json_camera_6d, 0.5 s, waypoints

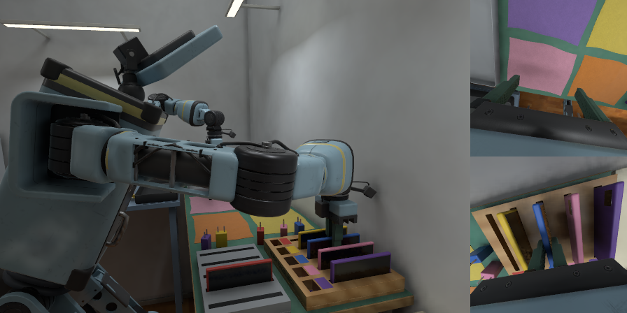R 250 221 660, 3 99 14, 22 13 -97, 14. L -84 39 1168, 3 99 13, 20 12 -97, 110. Base. Camera 1176, -3 -99 -13
{"right": {"position": [0.250, 0.221, 0.660], "rotation": [0.976, -0.064, 0.210, 0.217, 0.130, -0.968], "gripper": 0.014}, "left": {"position": [-0.084, 0.039, 1.168], "rotation": [0.978, -0.061, 0.197, 0.203, 0.125, -0.971], "gripper": 0.110}, "base": [0.000, 0.000, 0.000]}

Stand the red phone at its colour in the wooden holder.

{"right": {"position": [0.250, 0.210, 0.658], "rotation": [0.974, -0.065, 0.216, 0.223, 0.128, -0.966], "gripper": 0.030}, "left": {"position": [-0.084, 0.039, 1.168], "rotation": [0.978, -0.061, 0.197, 0.203, 0.125, -0.971], "gripper": 0.110}, "base": [0.000, 0.000, 0.000]}
